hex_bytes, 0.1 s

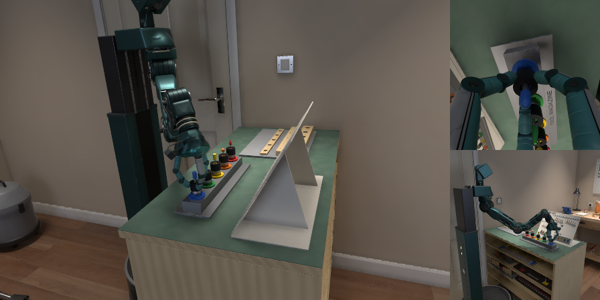R -110 385 826, 0 100 0, -47 0 88, 29, tips 0 -22 152, 20 12 153, -20 11 153. Base. Camera 1332, -2 33 94, 100 7 0

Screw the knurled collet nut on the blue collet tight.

7FE7FA7AA80B8007E1CC380080080080E8047FA800800800800800800
